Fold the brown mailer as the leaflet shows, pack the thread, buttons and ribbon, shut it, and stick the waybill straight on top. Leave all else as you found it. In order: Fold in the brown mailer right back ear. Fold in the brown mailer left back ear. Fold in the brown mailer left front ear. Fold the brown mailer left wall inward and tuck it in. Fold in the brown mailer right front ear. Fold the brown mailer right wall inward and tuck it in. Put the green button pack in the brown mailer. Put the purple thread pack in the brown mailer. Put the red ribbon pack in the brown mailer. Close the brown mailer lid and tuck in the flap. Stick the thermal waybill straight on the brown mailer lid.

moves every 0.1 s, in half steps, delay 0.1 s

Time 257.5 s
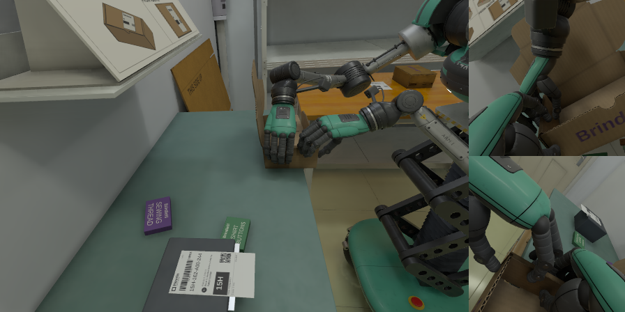C532 R529593388499600496481496402004t515542620i521559623m504562623r488565621l473568609e594565464 L544586387456589510590544503037t515476624i522424625m502423625r487429622l473427609e642595330

R501508496505496497500t504522490l500499500 L498510499l500501500
R501510496505498497500l500498500 L498512499t500501500r500501500
R501510498504498499500t505525488i500484494m501493498
R501510498504498499500 L498512499t500503500i499500500r500497500l500496500
L498512499r500495500l500495500
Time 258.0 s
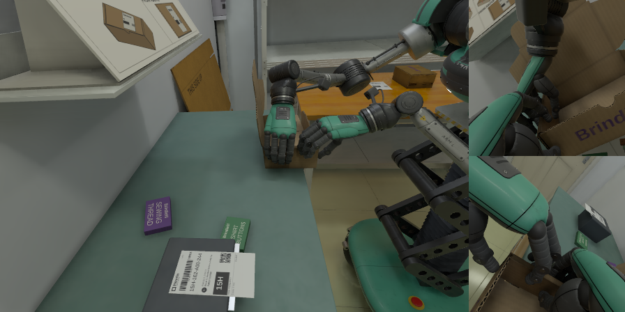C532 R529593388500600499483499401004t515541621i520558624m504561624r488563620l473565609e593564463 L544587387455589510589545502039t515477624i522424625m502423625r487429622l473427609e642595330

Rr500499500l500498500 L498512499t500504501i499501501m502503500
hold
L498510499t500502500i498502500
Lm502504500
Li498502500
R498500499500500500500 Li498503500m503505499
hold
Rt505526488i499483493m500492497r500498500l500498500 Lm503505499
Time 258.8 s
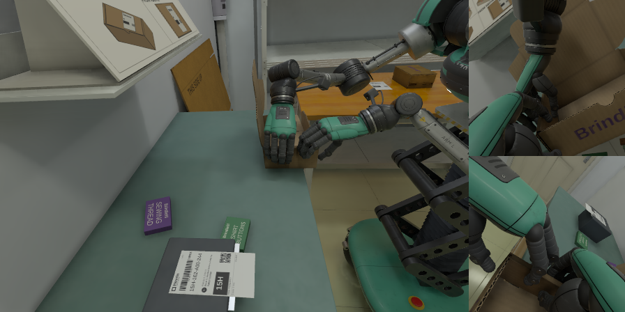C532 R529592388500600499483499401004t515540622i521558624m505561624r488563621l473564609e593564463 L544587387455589509589545502042t515481624i522425626m503424625r487425622l473423609e643595330

Li497503499m503505499
Lm503506499
R500504500
R501510498502500499500
R503514497 Lm504507499
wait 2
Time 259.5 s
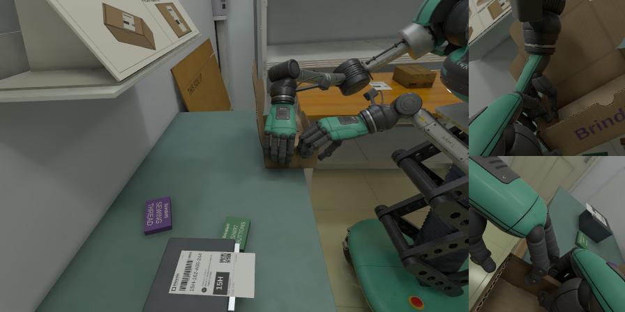C532 R529592387500600500484500401004t515540622i520558624m504560624r488563621l472563609e593564462 L544587387455589509589545502042t515481624i522425625m503424625r487425622l473423609e643595330

Rm500492496r500498500l500498499 L499516502t500501500i496501500m504506499r500498500l500498500
R501510498 L499520502499500498500t500503500i496499500m504503499r500496500l500496500
L500516500t500504500i496497500m504502500
R500508500 L500506500499500496500i495498500
R502506501r500497499l501499500 L500490500i495498499m505503500
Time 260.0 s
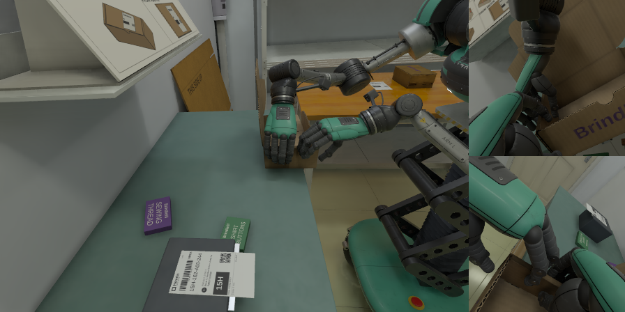C532 R529592387500600500484500401004t515540622i520558624m504560624r488562621l472563609e593564462 L544588387454589508589546502047t515484624i522423625m503422625r487422622l473419609e643595330

R504504499500500500500 L504472499t500502500i495497499m505502500r500498500l500498500
R507504498 L508464500i495496499
R510506501t504520491i500488495m500494497r500498499 L512464501i494495500m505501499
Rt501507498i500496499m500498499r500499500 L512470501
R502510499t499500500i500501500m500501500r500501500l500501500 L511482499i494497500
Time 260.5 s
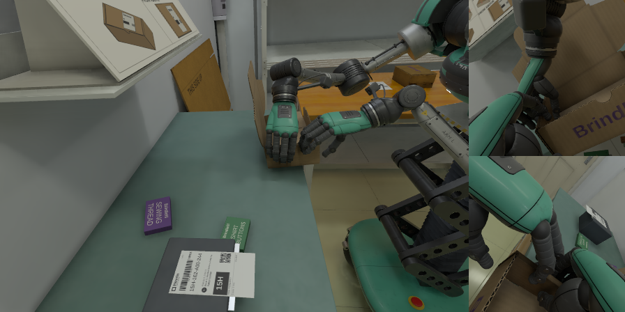C532 R530592387500600499484499401004t516540623i519558624m504560623r488561621l473563609e594564463 L546583387457590508590543502052t515486624i522420625m503420626r487420622l473418609e641595332

Rt498499499i500502500m500502500r500502500l499502500 L506488500
R500504500t499499499i500502500m500502500r500503500l499503500
Rt499499499i500502500m500503500r500503500l500503500 Lm506503499
R502496501t500493501i500506501m500506501r500506500l500506500
R500484500t500488501i501508501m500508501r500506500l500507500
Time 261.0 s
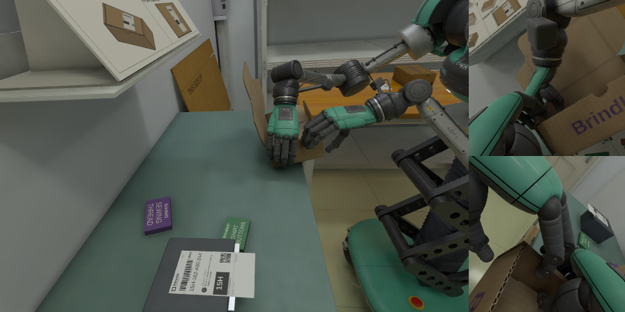C532 R530593387500600500484500401011t515536622i520561624m504563624r487565621l473566609e594565463 L547581387456590508590544502052t515487624i522419626m504420625r487420622l473418609e641595332

R500468500t500489502m500505501l500505500 Li493499499
R500446500i501504500
R501428502t500496501i501503501m500502501r500502500l500502500
R501418519500502500500t500492500i500508500m500507500r500507500l500507500 Lm506502499
R501418540499506502500t500489500i500511500m500511500r500510500l500510500 L500498500500502500500i493500499
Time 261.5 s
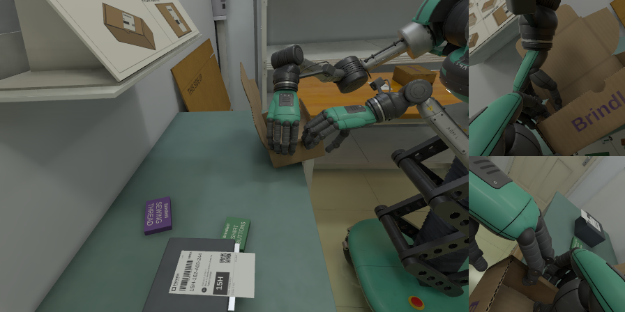C532 R530579388500600500484500401032t515524624i521570626m504570625r487571621l473573609e591559464 L547581387456589508590544502052t515487624i522419625m504420625r487420622l473418609e641595332

R508430567499508502500l500508500e498478556 L496496505497512497500i493500500m506501500
R521448587500510500500e514488573 L493492510493524496500m506501500
R534474599500512500500 L490492514490536493500
R545498603502514501500 L487492515488542490500
R554518601502514499500 L485494516489544488500i492501499
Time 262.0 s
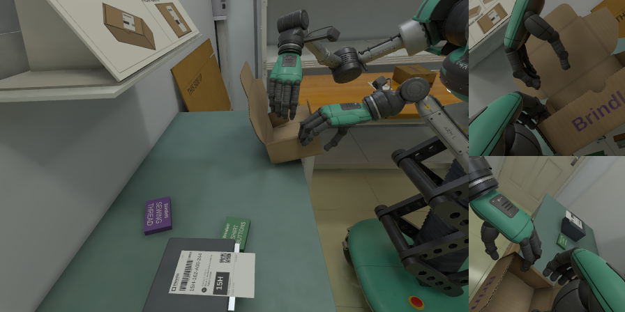C532 R535566409497600499474499403052t515513624i521580625m504581625r487580621l473583609e597559483 L545580389462592511590539480053t515487624i522418626m504420625r487420622l473417609e632593327

R556526600503512497500 L483494516489546488500i492502499
R554532601503512497500 L481494515489546488500
R554532601504514495500 L481496515488546490500i492503499
R552528602504514495500 L482498518486546490500i492504499
R549524604504514495500 L482498518486546490500
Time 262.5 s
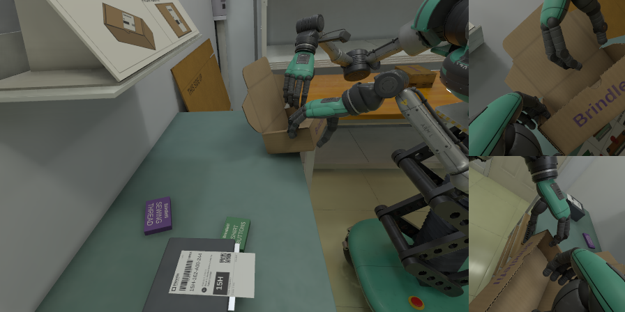C532 R550572437499600501462501408052t515513624i521580625m504581625r487581621l473583609e619563504 L541579394477597512576526440053t515487624i521417625m504420625r487420622l473417609e615587323

R547520605504514495500 L481498515487546488500i492506500
R545516605504514495500 L481498515487546488500
R542516600503514497500 L482500518488546490500i492507499
R540516591503512497500 L482500518488544490500i493508499
R532514570503508497500 L482502518486544490500i493509498m507499500
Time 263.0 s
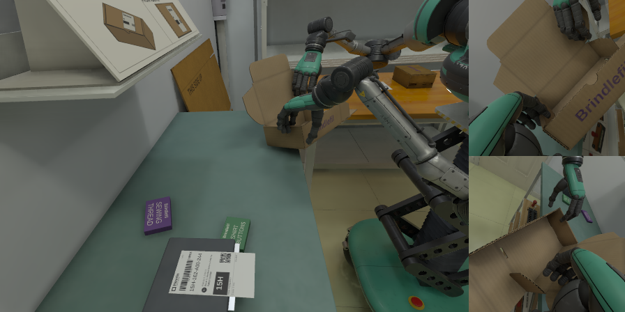C532 R562577464502600503450504414052t515513624i521580625m504581625r487581621l474584609e645555519 L537578399492599507545510411053t515487624i522415626m504422625r487420622l473417609e599578326

R520512545502506499500l498498501 L483506516486542492500i492511498m507497501
R510508524 L486524511490532493500i492513498
L492540506495520496500i493515498m507492502
Rl499499500 L497554503i494517498m506488502
L500574500496502499500i495517498m506483504
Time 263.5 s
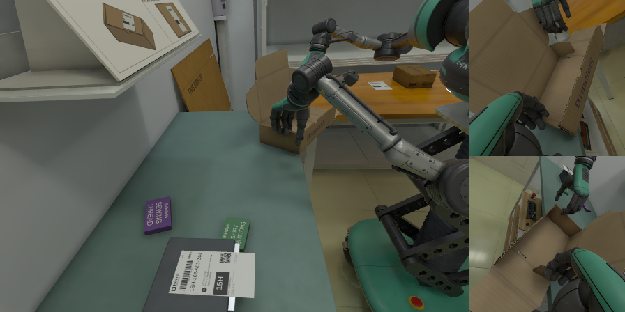C532 R567579473502600504447505416052t515513624i521580625m504581625r487581621l472582610e650553520 L534582402498600501517502401048t515487624i519415625m506432621r487420622l473417609e593573330

Rl500501500 L501594496i496516498m506479506
L491506502501500498500i496516498m507476508
L489504501497500497500m507472510
Li497517498m506472507
Li497519497m504470505
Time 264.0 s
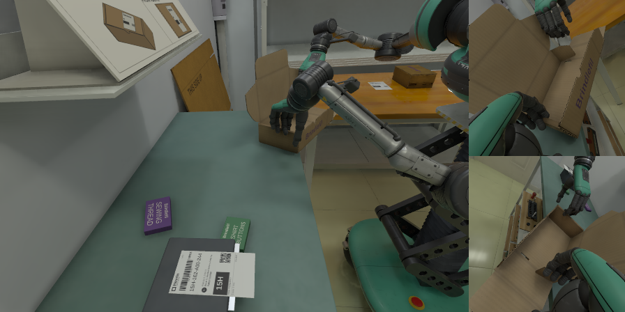C532 R566580473503600505446505416052t515513624i521580625m504581625r487581621l472583610e651553520 L532582404494600508516509402048t515487624i519416625m507432622r487420622l473417609e594575330

Li497520497m504467505
Li498521497m503466504
L500512500i498523497m504465504
L500510500i498524497m504464503
L500508500i498525496m504463502
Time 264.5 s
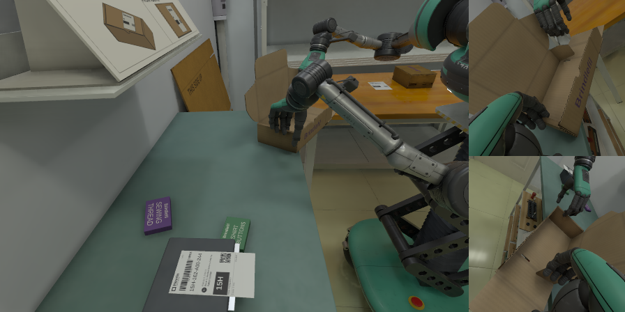C532 R567579473503600505447505416052t515513624i521580625m504581625r487581621l472583610e650553520 L532582403494600506516507402050t515487624i520414625m506430623r487420622l473417609e594574330

L500506500i499526496m503462501
Rt507503501i500505500m500501501 Li499528495m503460501
Rt533520498i502521497m500511501r500506501l500501499 Li499529495m502460500
Rt551543484i504543488m500534501r499518500l498506498 Li498530494m502459500
Rt546562466i505548480m500554490r497541493l492524490 Li498531494m501459500
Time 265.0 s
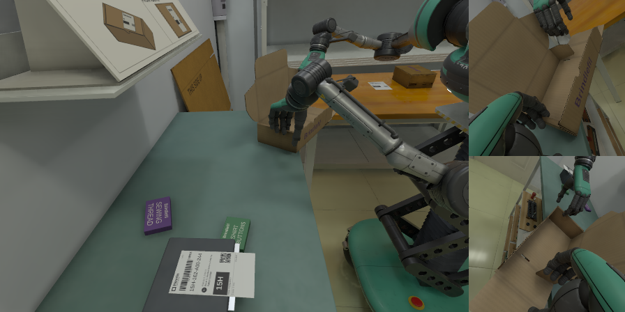C532 R567579473503600505446505416053t537523625i522594624m504588626r487584622l472584609e650553520 L532582403494600506516506402051t515487624i521414626m506428624r487420622l473417609e593574330

Rt514567455i503535480m501552480r496553479l490531484 Li498532493m500460500
Rt489551465i502517487m501531482r496541478l492528481 Li499533493m500460500
Rt489525481i501509492r499512492l496512490 Li499534492
Rt494507495i501504496m500505495r500502499l498505495 Li499534492
Rt497495506i501494506m500480513r501487509l499499501 L502508501i498534492
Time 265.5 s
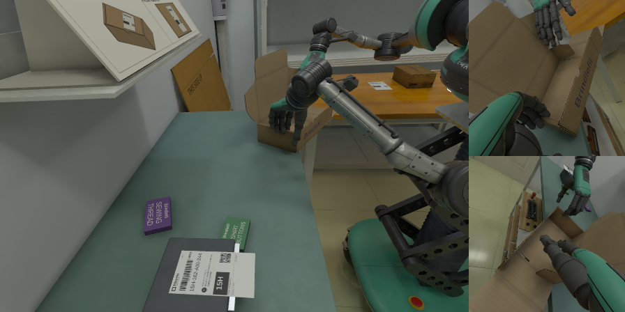C532 R567579473503600505446505416028t562601575i526641600m504647608r483638604l461618590e650553520 L532582403494600506516507402051t515487624i521415625m503426624r487420622l473417609e593574330

Rt491488515i502482515m500422513r503443516l503473514 Li498535492
Rt482483517i502476517m501396476r506405487l512432506 Lm503462499
Rt475485511i502482511m501422444r506418447l516423472
Rt481490504i501490505m501471449r504461441l511452452 Lm504462499
Rt490495501i500492504l506486463
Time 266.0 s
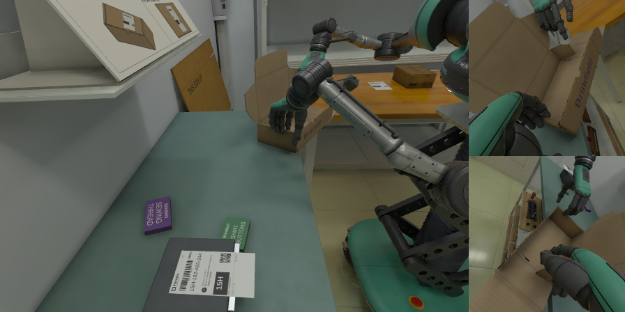C532 R567579473503600505446505416000t538583594i529616618m505539579r490537578l474540582e650553520 L533581403494600506517507402051t515487624i522416625m503425624r487420622l473417609e594574330

Rt498497500m500500493r500501491l502502481 Lm505462499
Rt500497501m500501495r500500497l501502491
Rl501501496
R500494494t500499500l500500501 Lm505463499
R501488482500502500500 Lm506463499
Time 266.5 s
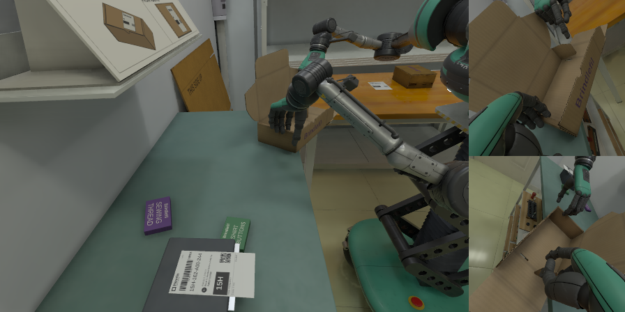C532 R567579473503600505446505416000t533578595i529610621m505540564r490537559l478538552e650553520 L532581403494600506517507402052t515487624i522416625m503425624r487420622l473417609e594574330

R500486471502510501500
R496488463501522502500l500499501
R490494464503534503500 Li496535492
R484502468505544504500 Lm506464499
R483508472505550504500l501500501
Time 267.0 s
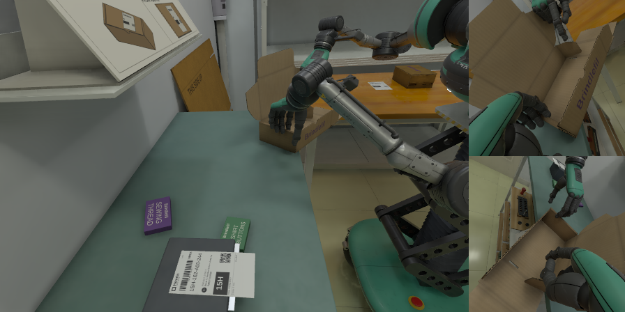C532 R565576465502600507431507428000t533578594i529610621m505540564r490537559l478537554e647552521 L533581404494600506517507402052t515487624i522416625m504423624r487420622l473417609e594574330

R483510472505550504500 Lm507464499
R483510472505550504500
R481510472505550506500
R483510472507550506500 Lm508464499
R483510472507550506500
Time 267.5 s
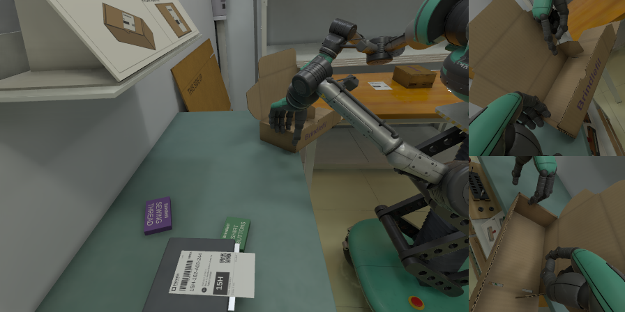C532 R561579457503599511405507468000t533578594i529610621m505540564r490537559l479537555e637559515 L533581404494600506517507402052t515487624i522416625m503423624r487420622l473417609e594574330

R485510473507550506500
R485510473507550506500
R487512473507546506500 Lm509466499
R488518476505542506500
R484534485503530503500
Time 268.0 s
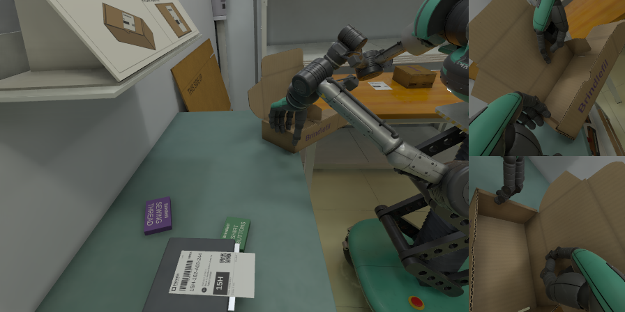C532 R557582450503599516401501513000t533578594i529609622m505540564r490537559l479537555e624569502 L533581404494600506517507402053t515487624i522416625m503421625r487420622l473417609e594574330

R479554494502516501500i500502499 Li496535492
R479572502 Lm510467498
R481586507i503497501
R481554507i500501500
R490532505501502496500 Lm511467498
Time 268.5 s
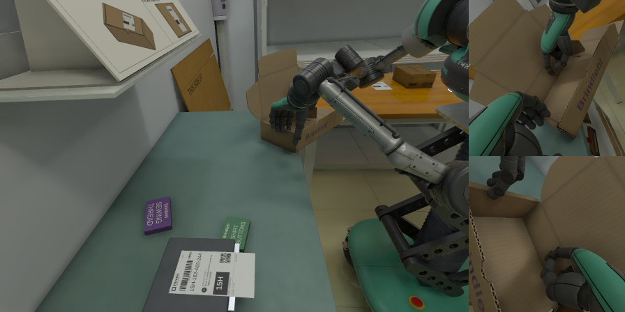C532 R553595448503599517403499524000t533578594i530607622m505540564r490537559l479537555e625572500 L532581404494600506517507402054t515487624i522415625m503421625r487420622l473417609e593574330

R496518505
R498508506501500498500i498506498
L501510498m512467498
Ri498506498
Ri498507498
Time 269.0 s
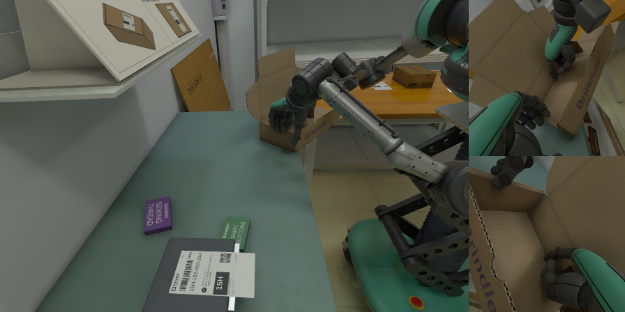C532 R552597448503599517403499524000t533578594i530607622m505540564r490537559l479537555e626573500 L532581404494600506517507402054t515487624i522414625m503421625r487420622l473417609e593574330

R496508505 Lm513467498
Ri497506498
R498508506i497506497
R498508508i497506497 Li495536492
Ri497505498 Lm514467498
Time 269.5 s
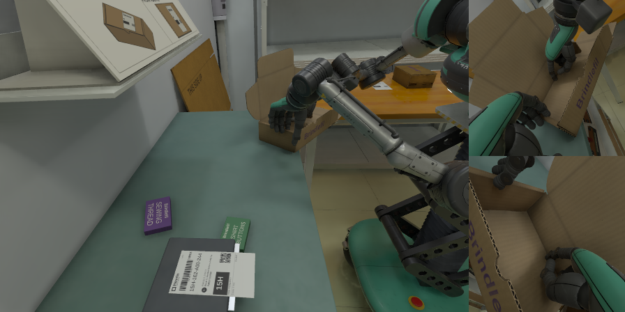C532 R553598448503599517403499523000t533578594i530611621m505540564r490537559l479537555e626573500 L532581404494600506517507402054t515487624i522414625m503421625r487420622l473417609e594574330

hold
Ri497503499
Ri496503499
Ri496502499 Lm515467498
R496508507
Lm516468498
R498510508i496502499
hold
Ri497501500
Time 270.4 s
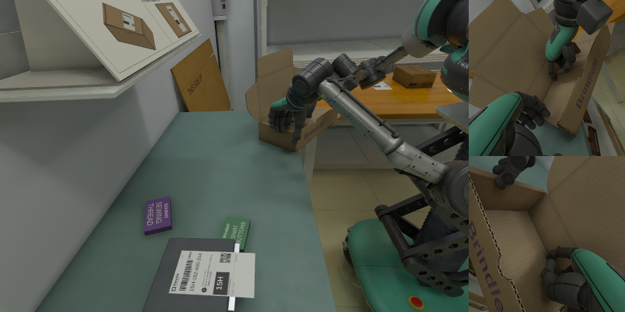C532 R552598448502599517403498523000t533578594i529611620m505540564r490537559l479537555e626573500 L532581404494600506517507402055t515487624i522414625m503421625r487420622l473417609e594574330

Lm517468498
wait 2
Ri497500500 L501508498t500498500i495516499m507486501r500502500l500502500
R498508506501502496500 L502504499499500498500t501493500i498508500m502498501r500503500l500503500
R499508504501498498500 L504500495499498498500t501487499i499509500m501502500
R498506499501494498500i497500500 L507498492498494499500t501485498i499511500m501505499
R492504493499488498500 L509496482498486499500t499507501i499509500m501498500r500497500l500497500
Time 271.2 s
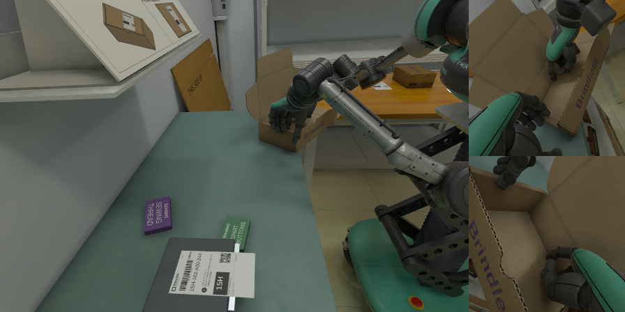C532 R552598447500599517402497521000t533578594i528612621m505540564r490537559l479537555e627573500 L533581403495600506519507402042t516475623i522414626m503423625r487422622l473420609e594575329

R485504485499482496500 L513498470500480500500t499512501i499509500m501495500
R482504482501480496500i499498501 L516500467500478500500i498509500
R481504480501478498500 L518500468498478499500i498510499m501494500
R480504482501476498500i500498501 L519500470498478499500i498511499
R481504480501476498500 L517502471498478499500i498511499m502495501
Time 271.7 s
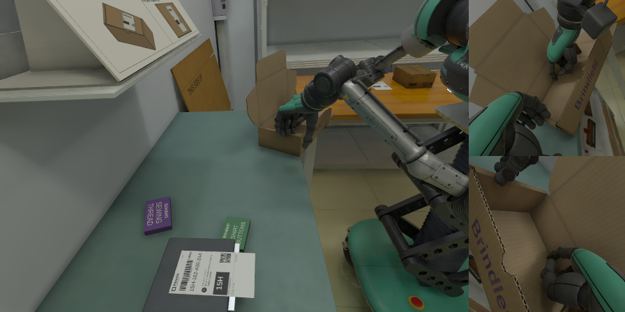C532 R547598442497598517400497502000t533578594i526611621m505540564r490537559l479537555e624572500 L537580395493600505538507408053t515487624i521417625m503420624r487419622l473417609e601578322

R481504480499476498500i501498501 L516504473501476498500i498511499
R479504477499476498500 L518504474501476498500
R479504477501476498500i502497501 L518504474498478499500i498511499
R479504477501476498500i503498501 L517504476498478499500i498511499m502495502
R479504477499476498500 L517504478499478498500i498512499
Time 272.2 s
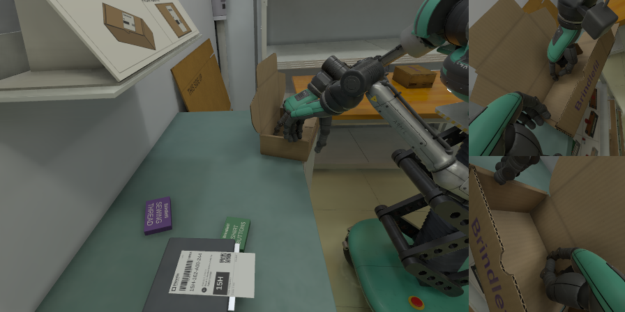C532 R541598436493598516402497480000t533578594i526610622m505540564r490537559l479537555e621571498 L542580388492600504557508418053t515487624i522418625m504421625r487419622l473417609e608581317

R480506475499476498500i504498500 L517504478499476498500
R480506475501476498500i503499500 L516504480499476498500i498512499m502493502
R482506476501476496500i503499500 L516504482499478498500
R485506481501480496500 L513504485499482498500m502492502
R487506486501486498500i503499500 L509504490498488499500i498512498
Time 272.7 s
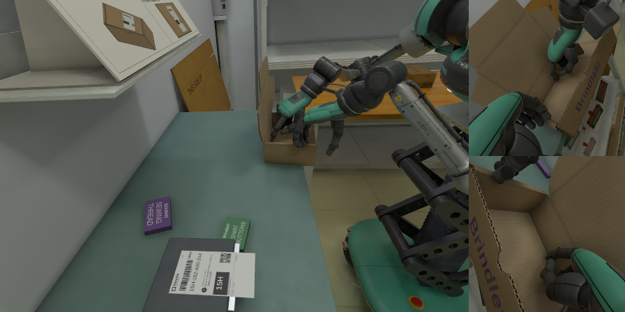C532 R536598430491598515408497462000t533578594i528609622m505540564r490537559l479537555e617570496 L546580383492600502573508432051t515487624i522419626m504422625r487419622l473417609e613583314

R494506492501492498500 L506504495498494499500m502491502
Ri503500500 L501504498499498498500
Li497512498m502490502
Lm503489501
hold
Ri502500500 L500500500m503488502
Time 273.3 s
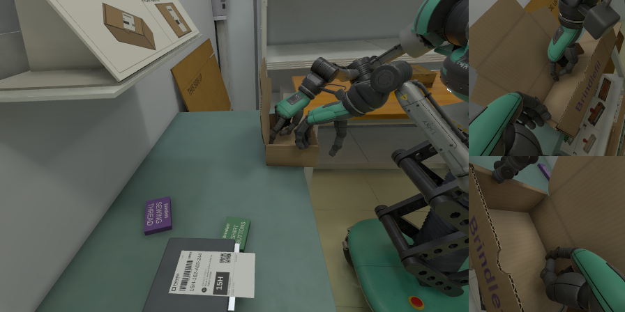C532 R535598429490598514409497459000t533578594i529609621m505540564r490537559l479537555e616570496 L547580383492600502575507434051t515487624i522419625m504422625r487419622l473417609e614583314

L500492500500500500500m503488502
R502504501501498498500 L500478500m502488502
R502502501 L500462500m502490501
R504496501i501499500 L499460502i501495501m499501499
R506486500e498490506 L499468502i502490502m498508499
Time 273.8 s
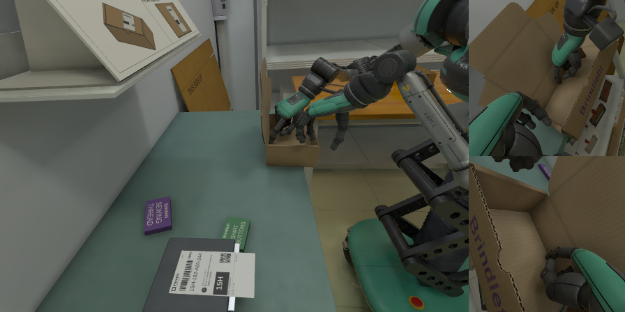C532 R536598429490599514409497459000t533578594i531610621m505540564r490537559l479537555e617570496 L547573383492600501575507434052t515487624i519429624m506411626r487419622l473417609e610581315

R511464499500500500500i500499501e494484507 L500480500i502491501m498508499
R515444498i498500500 L501490498i501495500m499505499
R522432504498498499500i498500500 L500496500
R528428512499494498500 L498498501500502500500m500501500
R541446539499486496500 L493498510500510500500
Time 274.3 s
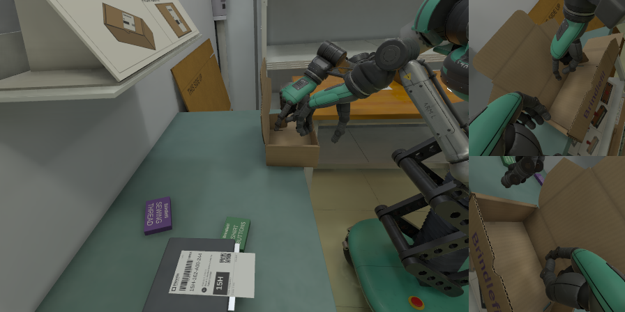C532 R541583430490599513410497457000t533578594i529609621m505540564r490537559l479537555e615565499 L546571383492600502574507433052t515487624i521420625m504419625r487419622l473417609e608580316

R551470567498478491500 L488500521499520498500
R560490586495472488500 L482504534497534497500
R566498594495468488500 L476508545497544495500
R568500597495468488500 L472508548499548496500
R565498592495468488500 L472508546499548496500e459482540
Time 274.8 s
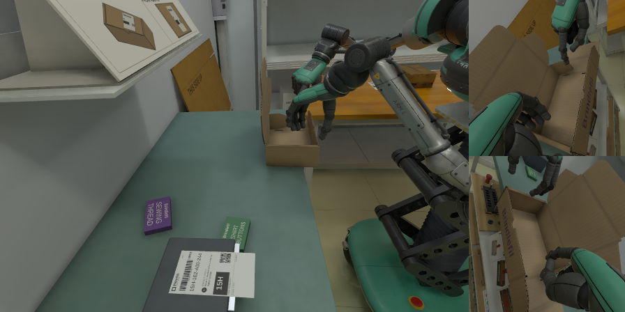C532 R557579452496600508423502436000t533578594i529609621m505540564r490537559l479537555e638550519 L541572393496600501548503413052t515487624i521420625m504419625r487419622l473417609e599576322

R554498578495472488500 L476506541499542496500
R546498565496476491500 L479506536499536498500
R540500557496480491500e549328516 L481504530499532498500
R534498549498484493500e528352496 L484504527499528498500
R525498543497488495500 L485504523501522498500
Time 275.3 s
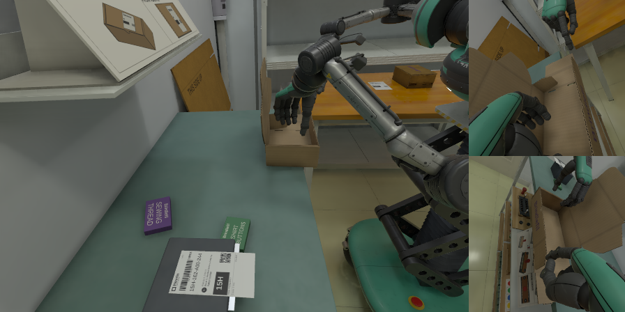C532 R570579470502600505439505421000t533578594i529609621m505540564r490537559l479537555e654513526 L536573402500600500516500401052t515487624i521420625m504419625r487419622l473417609e590569331

R514500525 L492504514500514500500
R504498509
hold
hold
hold
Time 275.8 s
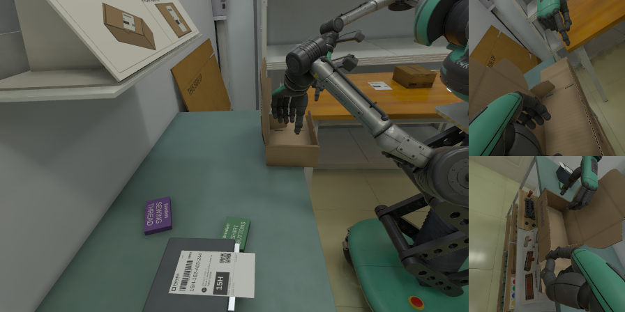C532 R572579473504600504441505419000t533578594i529609621m505540564r490537559l479537555e656508525 L535574404500600500510500400052t515487624i521420625m504419625r487419622l473417609e588569333

L500500500
R502498501 L502500501
R502498499 L504498501
hold
hold
hold
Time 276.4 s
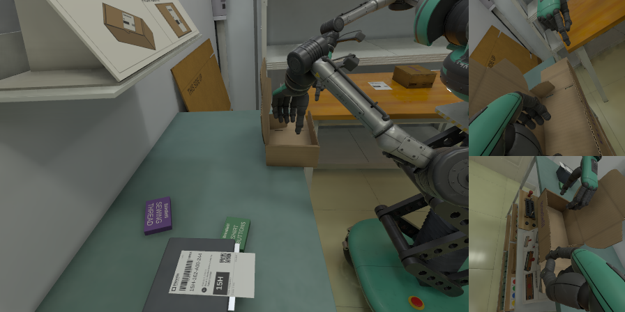C532 R572579473504600504441505419000t533578594i529609621m505540564r490537559l479537555e656508525 L535574404500600500510500400052t515487624i521420625m504419625r487419622l473417609e588569333

L500510500
L500524500
L501540498
L502550499
L502556501
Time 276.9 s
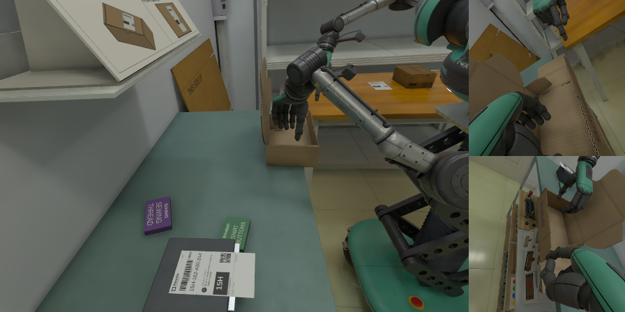C532 R572579473504600504441505419000t533578594i529609621m505540564r490537559l479537555e656508525 L535581404500600500510500400052t515487624i521420625m504419625r487419622l473417609e591572332

L501556498
L501548498
L500538500
L500528500
L500518500
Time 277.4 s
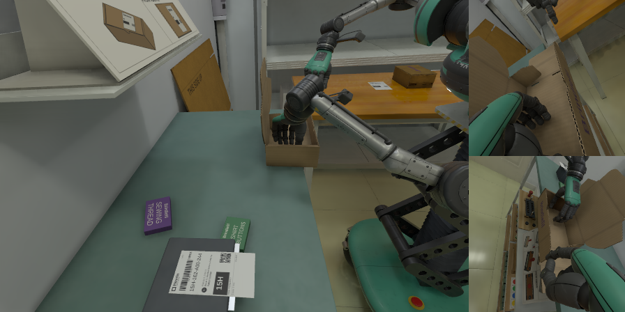C532 R572579473504600504441505419000t533578594i529609621m505540564r490537559l479537555e656508525 L535594404500600500510500400052t515487624i521420625m504419625r487419622l473417609e595575331

hold
hold
L502504499
L502508499
L500512500
L500514500t501500500
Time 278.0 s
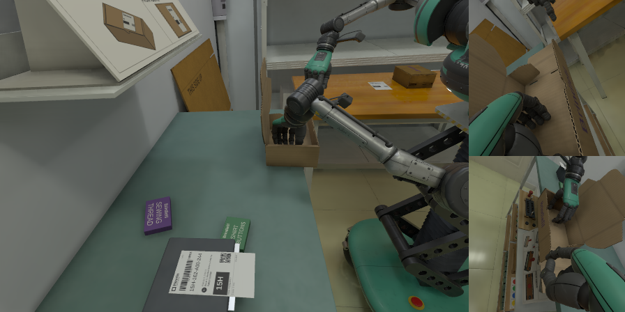C532 R572579473504600504441505419000t533578594i529609621m505540564r490537559l479537555e656508525 L535594404499600500510500400052t515487624i521420625m504420625r487419622l473417609e595576331

hold
L501514498m499500501
Li500500501
Lm499499501
Lt501499501
R498502499
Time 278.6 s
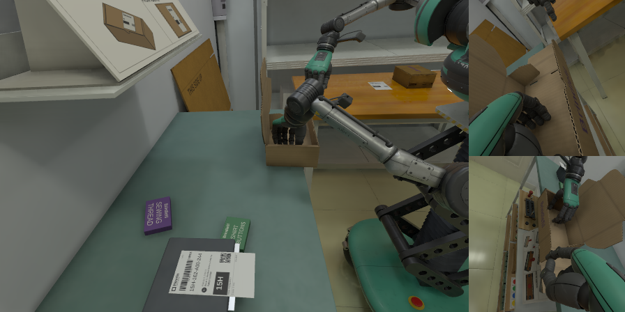C532 R572579473504600504441505419000t533578594i529609621m505540564r490537559l479537555e656508525 L535594404499600501510501400052t515487624i521420626m504420625r487419622l473417609e595576331

R499520498 L501516498i501499500
R496540493 Lt501499500
R487550480500498500500
R476548468 Lm500499501
R458534467500502500500e469654493
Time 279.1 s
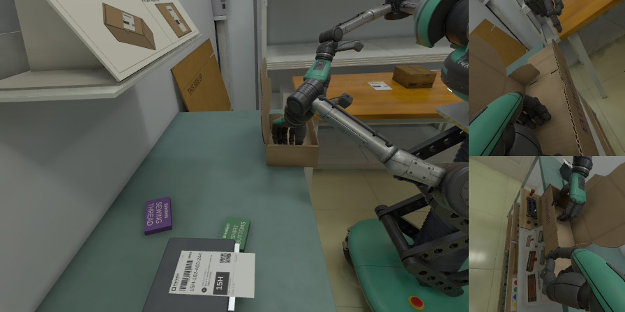C532 R570589468504600504442505419000t533578594i529609621m505540564r490537559l479537555e652524527 L535594404499600500510500400052t515487624i521420626m504420625r487419622l473417609e595576331

R440518470
R433506464 Lt502499500i500499500
R438502457
R454500443i500502499
R476500433i500503499 Lm500498500
